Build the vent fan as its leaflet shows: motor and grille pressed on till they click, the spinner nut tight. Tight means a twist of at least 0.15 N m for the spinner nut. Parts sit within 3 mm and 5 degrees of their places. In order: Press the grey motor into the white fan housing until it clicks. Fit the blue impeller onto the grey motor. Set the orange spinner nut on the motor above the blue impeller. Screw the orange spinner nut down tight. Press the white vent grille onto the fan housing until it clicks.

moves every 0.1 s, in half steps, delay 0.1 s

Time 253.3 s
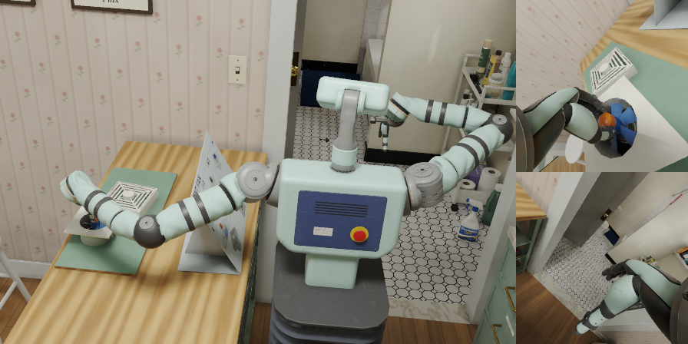C532 R613736689500600500507500600081t513490603i518589604m503590605e680693634 L381782628500600500495500400020t512476604i520444605m505444605e437743563

hold
hold
L503500501500498500500t501490497i499504499m500505498
L503498501499494498500t500497500i500501500m500502500
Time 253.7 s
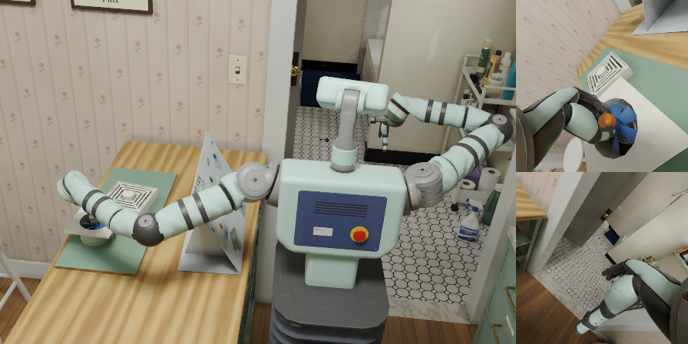C532 R613736689500600500507500600081t513490603i518589604m503590605e680693634 L381782628500600500492500400020t512477604i520444605m505444605e436743565

L503496501499480498500t500501500i500499500m500499500
L503494501500464500500i500498500m500499500
L503494498500432500500t501501500i500497500m500498500e520500455
L503494498500404500500t501501500i500497500m500497500
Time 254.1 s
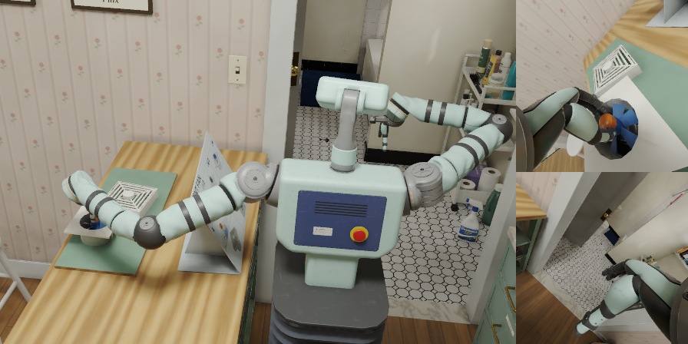C532 R613736690500600500507500600081t513490603i518589604m503590605e680693634 L381782629500600499514499401024t512479604i520443605m505443605e437743562

L503492498501394502500t501502500m500497500e516474456
L504494499501394502500i500499500e508488480
L503496501501392502500t500502500m500498500e498510508
L500498500500390500500i500499500
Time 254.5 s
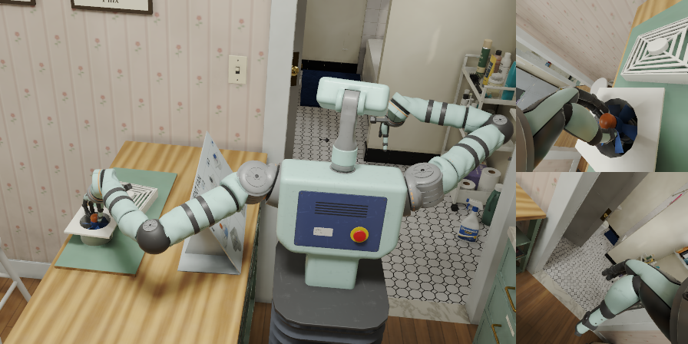C532 R614736689500600500507500600081t513490603i518589604m503590605e680693634 L382781628501600499581499441028t513481604i520440605m505440605e441740553

L500498500498390501500
L500496500498390501500t500501500
L502494499498392501500
L502494499497392502500
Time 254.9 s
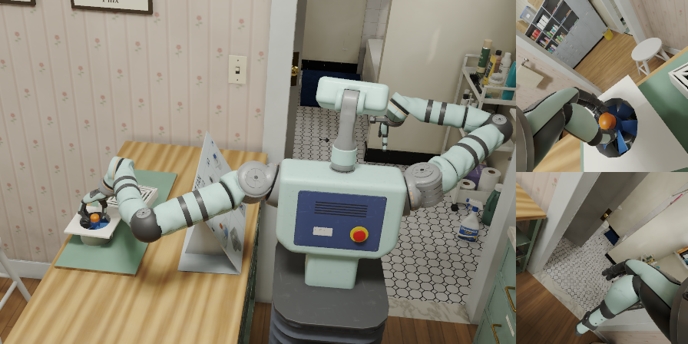C532 R613736690500600500507500600081t513490603i518589604m503590605e680693634 L381782629502600501598498521030t512482604i520440605m505439605e436738562

L501494497497392502500e461428593
L501494497497398499500e471408597
L501490497497436499500
L501488497498478501500
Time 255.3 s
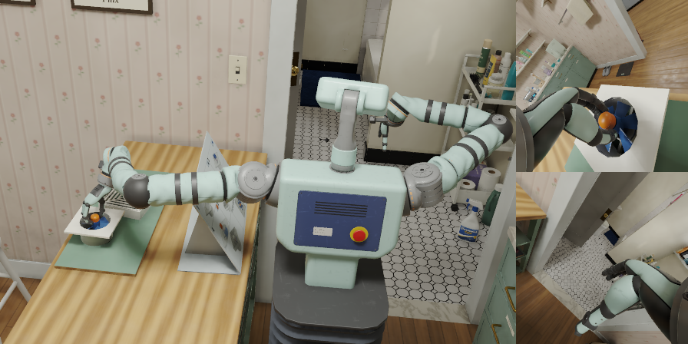C532 R613736690500600500507500600081t513490603i518589604m503590605e680693634 L381782629500600500557500582030t512482604i520440605m505439605e428724581

hold
hold
hold
hold
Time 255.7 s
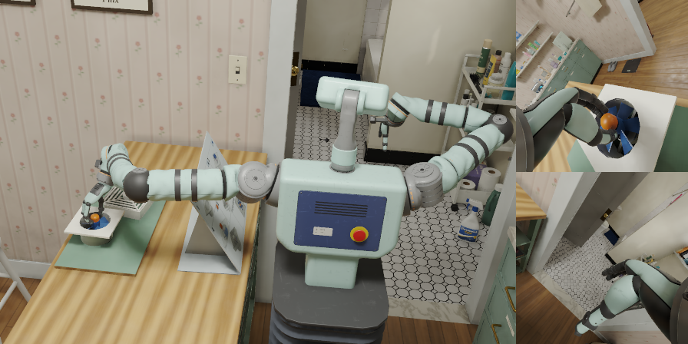C532 R613736689500600500507500600081t513490603i518589604m503590605e680693634 L381781628500600500553500585030t512482604i520440605m505439605e428721584

L502496499500502500500t500495500i500503500m500505500
L502496499500504500500
L503496498500506500500t500495500i500503500m500505500
L503496498501506502500t500496500i500503501m500505500
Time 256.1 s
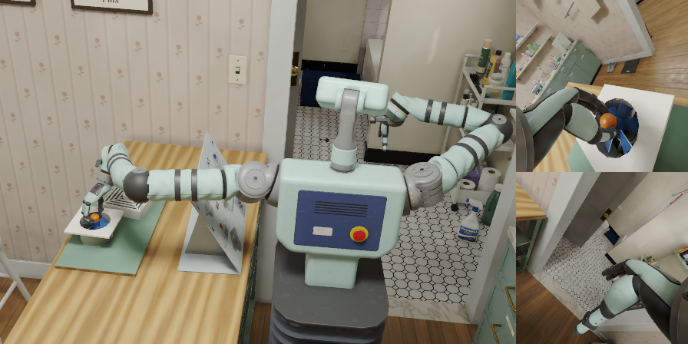C532 R613736690500600500507500600081t513490603i518589604m503590605e680693634 L381781629500600500555500584024t512478604i520442605m505443605e428721584

L501498497501506502500t500501500i500501501m501500500
L501498497500508500500t500496499i500501500m500502499
L503500498500520500500t501490497i499503499m500504498
L502502499500538500500t501486496i499505498m500506498
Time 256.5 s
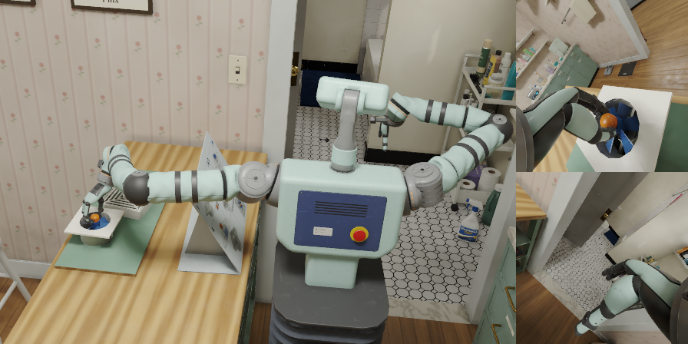C532 R613736689500600500507500600081t513490603i518589604m503590605e680693634 L381781629500600500561500579022t513478604i520443606m505444605e428722582

L501502497500568500500m500506498
L502504496502594499500i500506499m500507498
L501504497502606499500t501488497
L501502497500608500500i499506499
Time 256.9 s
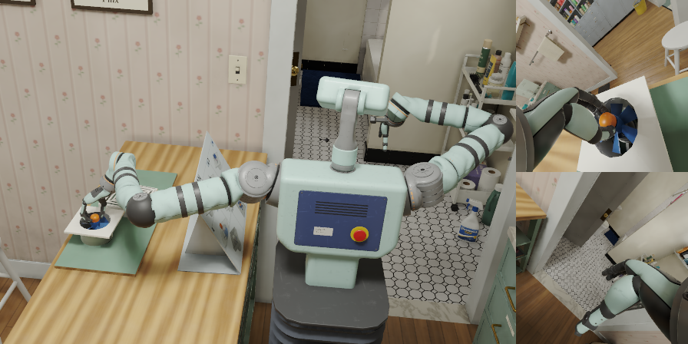C532 R613736689500600500507500600081t513490603i518589604m503590605e680693634 L381782629501600500594499534020t513476604i520443605m505444605e431731570

L502502499500608500500
L502502499502610499500
L502502499503610501500
L502502499503610501500
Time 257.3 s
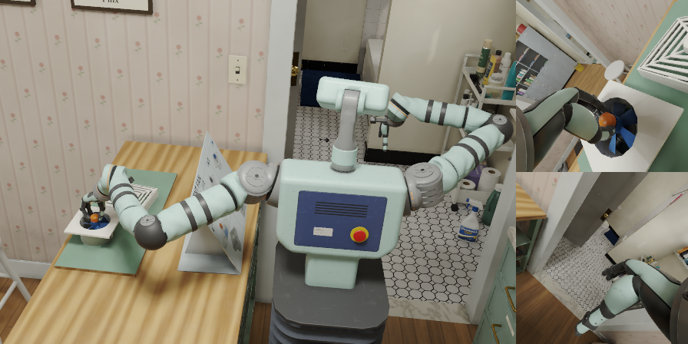C532 R613736689500600500507500600081t513490603i518589604m503590605e680693634 L381782628501600499588499453020t513476604i520443605m505444605e439738555

L502502499502608499500
L502502499502608499500
L501502502502604499500
L501502502502592499500
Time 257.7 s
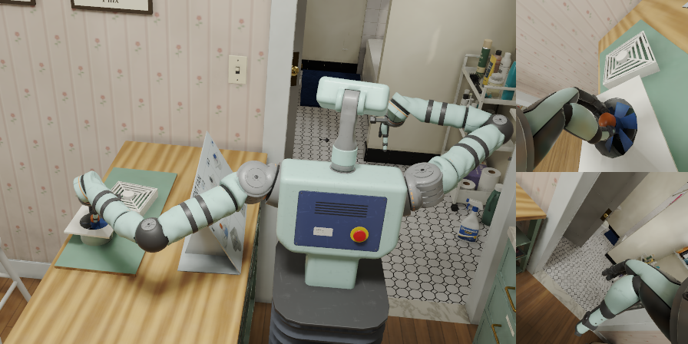C532 R613736689500600500507500600081t513490603i518589604m503590605e680693634 L381782628500600499516499401020t512476604i520444605m505444605e438741559

L503500501502556499500
L503500501500520500500
hold
hold
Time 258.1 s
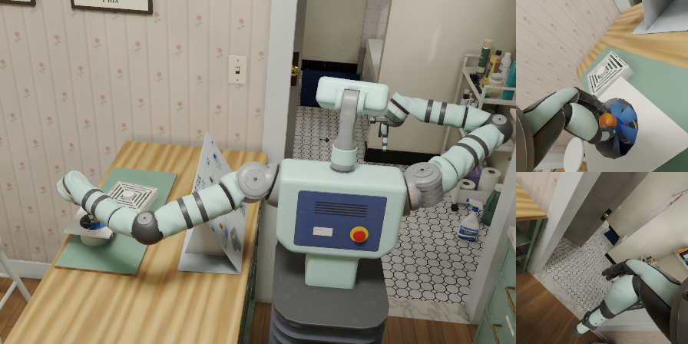C532 R613736689500600500507500600081t513490603i518589604m503590605e680693634 L381782628499600500491500400020t513477604i519444605m505445605e436741565

L504500499499498498500t501490498i500503499m500504499
L504500499499492498500t500497500i500501500m500502500
L503498501500480500500t500501500i500499500m500499500
L503496498500464500500i500498500
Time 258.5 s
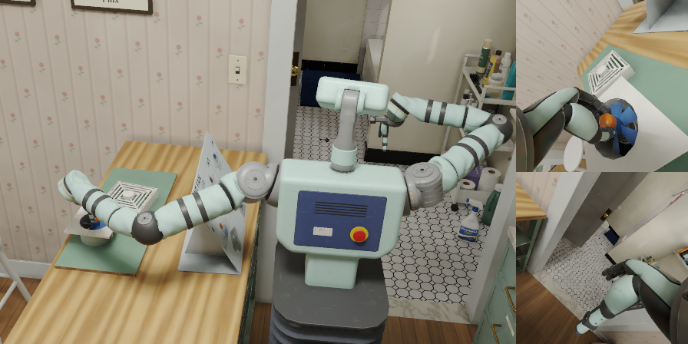C532 R613736689500600500507500600081t513490603i518589604m503590605e680693634 L381782629500600499499499400022t512479605i520444605m505444605e436741563

L503494498500432500500t501501500i500497500m500498500e522498454
L503492498500404500500t501502500i500497500m500497500
L503492498503396501500t501503500i500497500m500497500e518488462
L503496498503392501500m500497500e509498484
